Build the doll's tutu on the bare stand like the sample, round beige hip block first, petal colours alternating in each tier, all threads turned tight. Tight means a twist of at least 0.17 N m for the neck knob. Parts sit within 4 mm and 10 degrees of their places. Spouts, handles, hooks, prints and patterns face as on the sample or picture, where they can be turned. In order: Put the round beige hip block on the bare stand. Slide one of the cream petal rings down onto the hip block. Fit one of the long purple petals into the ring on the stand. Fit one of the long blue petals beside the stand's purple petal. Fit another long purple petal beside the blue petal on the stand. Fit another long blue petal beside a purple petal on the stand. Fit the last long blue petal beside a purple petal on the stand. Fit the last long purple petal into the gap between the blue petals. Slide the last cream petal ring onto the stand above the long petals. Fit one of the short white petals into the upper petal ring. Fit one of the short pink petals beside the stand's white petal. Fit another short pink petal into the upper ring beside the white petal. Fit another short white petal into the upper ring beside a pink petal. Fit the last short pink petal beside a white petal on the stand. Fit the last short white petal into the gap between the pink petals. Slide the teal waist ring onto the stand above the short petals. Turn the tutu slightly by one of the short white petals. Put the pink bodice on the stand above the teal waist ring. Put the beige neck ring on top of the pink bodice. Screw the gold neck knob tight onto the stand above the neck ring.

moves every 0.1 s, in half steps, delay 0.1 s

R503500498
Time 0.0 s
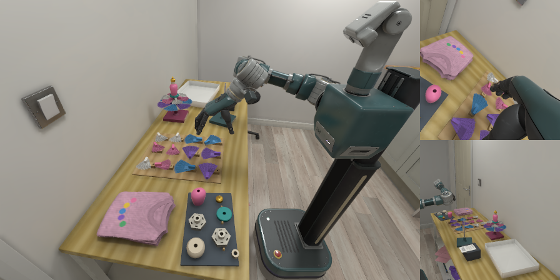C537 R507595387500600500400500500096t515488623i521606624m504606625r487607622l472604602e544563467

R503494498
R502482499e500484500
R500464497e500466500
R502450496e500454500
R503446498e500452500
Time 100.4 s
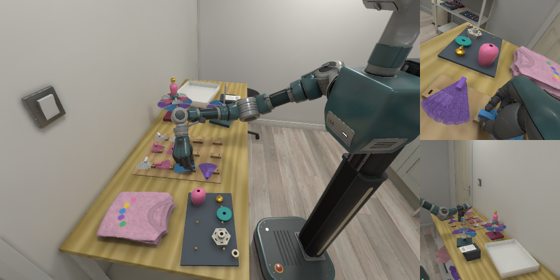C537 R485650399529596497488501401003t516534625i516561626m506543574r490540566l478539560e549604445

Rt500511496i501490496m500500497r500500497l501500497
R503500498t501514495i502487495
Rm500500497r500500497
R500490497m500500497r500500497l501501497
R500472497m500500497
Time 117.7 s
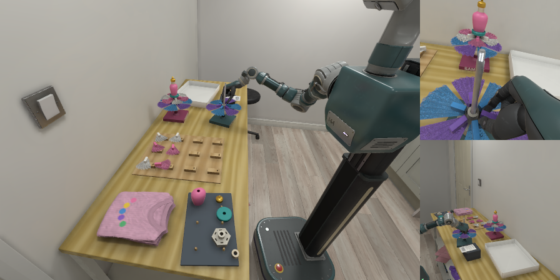C537 R529628517477590464411496546000t516536624i516557625m507544565r490542558l479541553e630610485

R502508499
R500510500
R502510499
R502508499
hold
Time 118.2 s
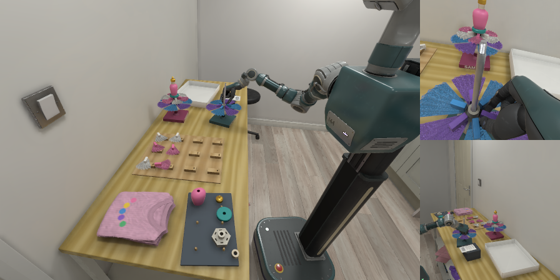C537 R529631517477590464411496546000t516536624i516557625m507544565r490542558l479541553e631611484

hold
Rt500506498
Rt500503499i500497499
Rt500499500i500499500
Ri500501500
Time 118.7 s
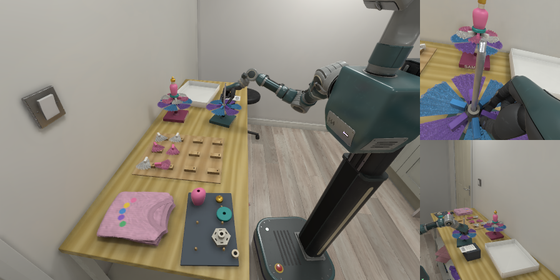C537 R529631517477590464411496546000t516536624i516558625m507544565r490542558l479541553e631611485

Rt500498500i500502500
Rt500497500i500502500
Rt500496500i500503500
hold
Rt499496501i499503500
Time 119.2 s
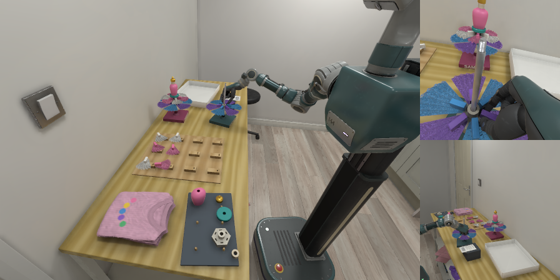C537 R529631517477590464411496546004t517533623i516560625m507544565r490542558l479541553e631611485

R500490497t499496501
R500474497t499496501
R486456512i500501500m500500501r500500501l500500501
R462446536t499500500m500499505r500498503l500500502
R427454546500498500500r500498504l500500503
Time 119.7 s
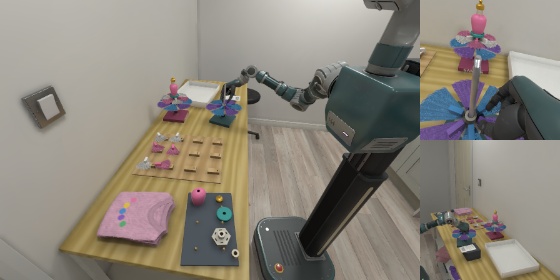C537 R526623520477590464411496546009t516529624i516563625m507544566r490542559l478541554e626607489

R395472532500496500500m499500504r500500502l500500503
R378492507500494500500m499501504r500500502
R374502481500494500500i499500500r500500502l500500502
R381508456503492500500r500500502
R391508432503492500500m500500502r500500502
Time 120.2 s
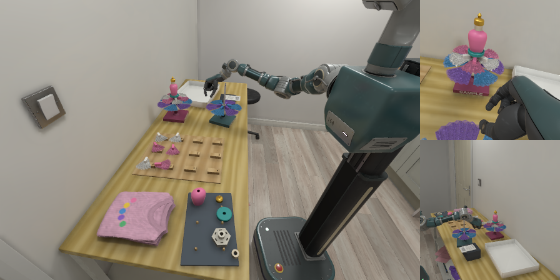C537 R496621521481591463409498541008t515530624i515563625m506544572r490541563l478541557e602595496

R404508411501492502500r500500502l500499501
R417506395501492502500
R427506385500492500500
R433504383500492500500r500499501l501500501
R436504384500492500500l501500501
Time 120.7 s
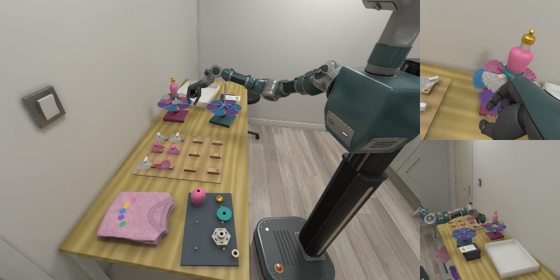C537 R475624496484591462406498534008t515530624i515563625m506544574r490541565l478540559e585598488

R437504385503492500500
R438504383500490500500l500499501
R442504382500490500500
R455506380500492500500
R478506374502492499500
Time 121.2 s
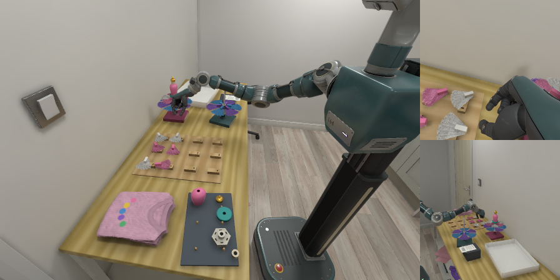C537 R460626466488591461404498526008t515530624i515563625m506544574r490540566l478539560e570603476

R504506373502492499500
R529506375500492500500
R546508377500490500500
R554510379500490500500
R554510379500490500500
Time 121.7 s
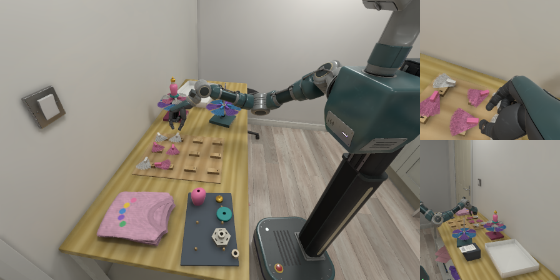C537 R466628434491592462402498519008t515530624i515563625m506544574r490540566l478539560e571611469

R553510380500492500500
R553508380500492497500
R553508380500490497500
R553508380502490499500
R554510379502490499500
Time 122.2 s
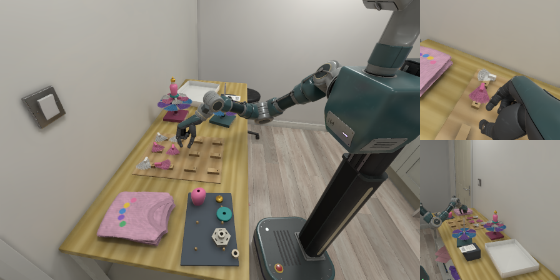C537 R479630406494592462401499512008t515530624i515563625m506544574r490540566l478539560e572617462

R553508377502492499500
R552508378500492500500
R553508380499490498500
R553508380500490497500
R553508380502490499500
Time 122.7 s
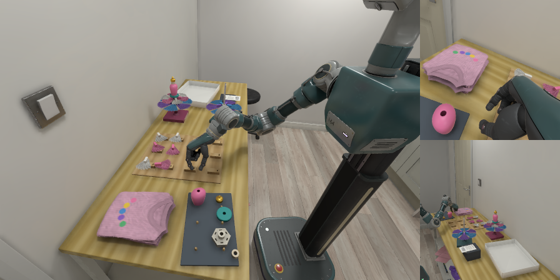C537 R494633372499592462400500503008t515530624i515563625m506544574r490540566l478539560e571625444

R552508378500492500500e491514431
R554508379500492500500e480500443
R553508380502492499500e475494444
R551512384502494499500e485498433
R550516387500496500500e497506422
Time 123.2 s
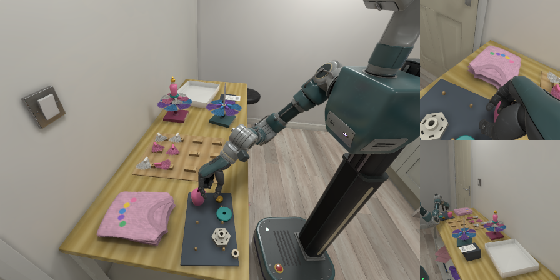C537 R507635342501593463400500497008t515530624i515563625m506544574r490540566l478539560e567626427

R544518406
R530522438500498500500
R514520468
hold
hold
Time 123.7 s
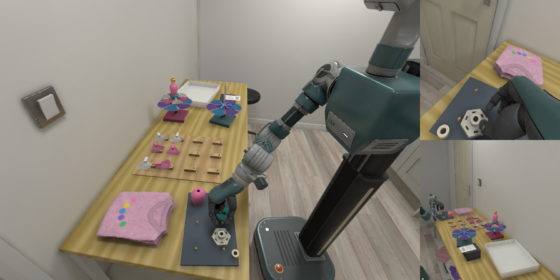C537 R513640327502593463400500495008t515530624i515563625m506544574r490540566l478539560e568628417

hold
hold
R502524486t500497500i500503500
R502546474t500491500i500509500
R501548477t500491500i500509500
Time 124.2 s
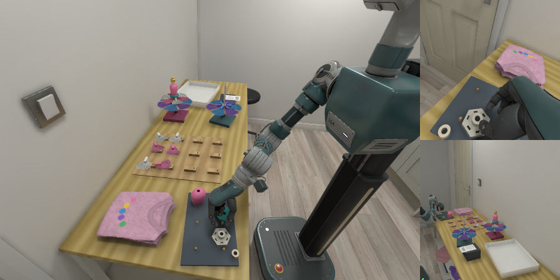C537 R513644325502593463400500495012t515527624i515566625m506544574r490540566l478539560e570629415

R500532490
R502522499
R503516500498500501500
R502510499
R502504499
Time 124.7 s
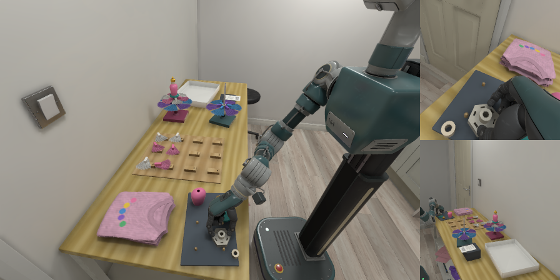C537 R513650324502593462400500495022t515521624i515573625m506544574r490540566l478539560e572630416

hold
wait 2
Rt500503500i500498500
Rt500505500i500492500
Ri500490500
Rt499505500i499496500
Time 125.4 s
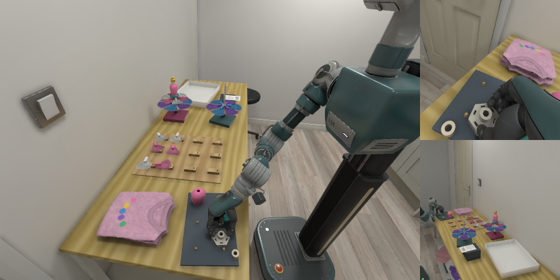C537 R513650324502593462400500495017t516524624i515569625m506544574r490540566l478539560e572630416

R502500499500500500500t499504500i500496500
Rt499504500
Rt499502500
Rt500507498i501493498m500500499r500501499l501500499
R502498499m500500498r500501498l501501498
R502484499t500509498i501492498
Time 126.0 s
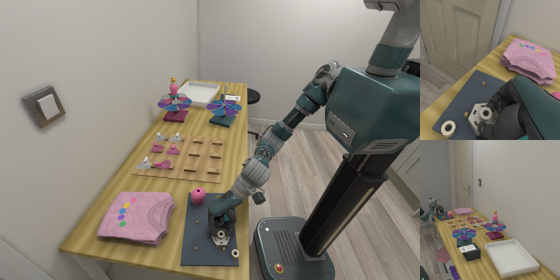C537 R513650324502593462400500495009t516529624i516562625m506544573r490540566l479539560e572630416

R502464503t500508498i501492498m500500497r500500497l500500497
R504440527t500509498i501491498m500500497r500500497l500500498e481488518
R505430560t500510498i501490497m500500497r500500497l500500498e481488543
R505434591t501512497i502489496m500500497r500500497l501501498e489492568
R509446611t501513497i502487496m500500497l501501498e501494585
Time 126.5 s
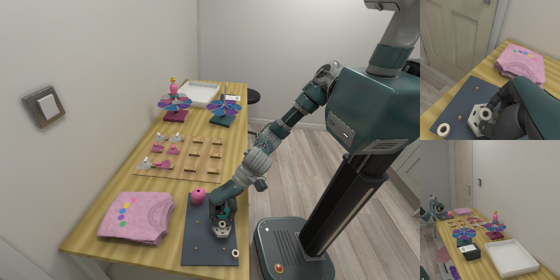C537 R514638332502593462400500495008t515530624i515561625m506544569r490541562l479540556e569628423

R510452620500498500500t502514496m500500497r500500497l501501498
R509454621m500500497l500500498
R509456621m500500497r500501497l500500498
R509456618t501512497i502488496m500500497l500500498
R510456620502498499500t501510498i502490497m500501498l500501498
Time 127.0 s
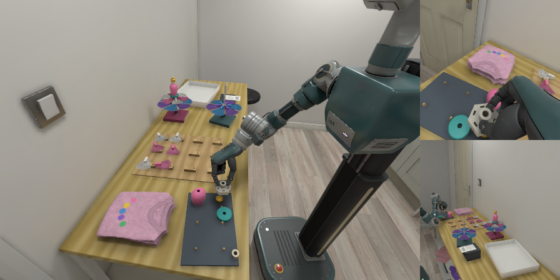C537 R515627360502592462400500495007t516530624i515561625m506544565r490541558l479540553e572626443

R509456618t501508498i501492498r500501499e526464604
R509456618t501507498i501493498
R509456618500498500500t501505499i501495499m500500501
R509456618t501504499i501496499m500499502r499500501l500500502
R509454618t500503499m500499503r499500503l500499503
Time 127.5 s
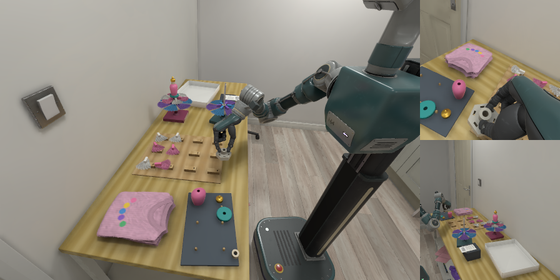C537 R517615394503592462400500493009t516529624i516562626m506545564r490542557l478541551e582615473

R509454618i500497499m500499504
R509454618t500502499m500500504r500499503l501499503
R509456618t500504499i500496499m500500503e569446564
R509456618500498500500t501508499i501492498m500500501r500500501l501500500e565456547
R508456619t501512498i501489497m500500498r500501498l500501498e557468533
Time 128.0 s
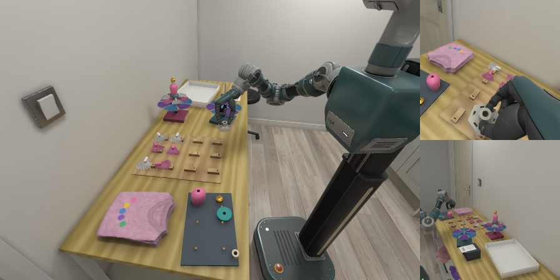C537 R519603426503592461400501493009t516529624i515562625m506544569r490541561l479540555e599601492

R508454619t501512497m500500497e547478521
R508454619t501509497i501491497m500500497r500501497l500501498e532486511
R509454618t501506498i501493498m500500497l500500498
R509454618502498499500t501504499i501495498m500501499
R509456621i501496499m500500501r500500501l501499501
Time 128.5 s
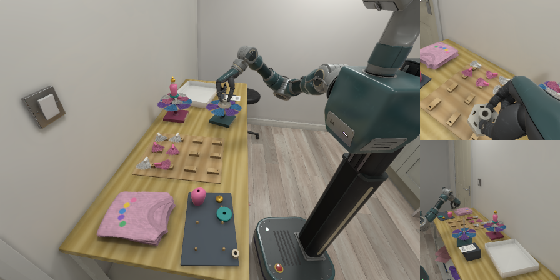C537 R520592457504592461400500492008t516530624i515561625m507544565r490542558l478541552e607596496

R509456621t500504499m500500502
R509456618t500508498i501493498
R509462621i501491498m500500499r500500499l500501499
R510472622
R508490624t501508498m500501498r500501498
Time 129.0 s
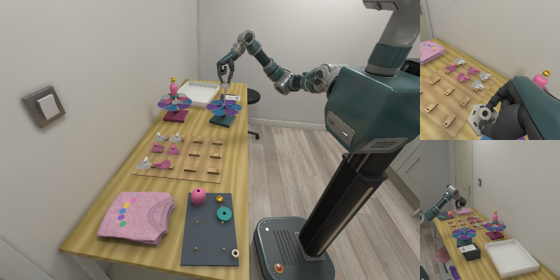C537 R522581489505592461400501491008t516530624i516562625m507544566r490542558l478541553e606588499

R508504624t501507499i501493498
R509520618t501505499i501495498
R508530606t500504499i500496498m500499502r500499501l501499501
R507532573503498500500t500503499i500497499m500499503r500499503l501499502
R506530537m500499504r500498503l501499503
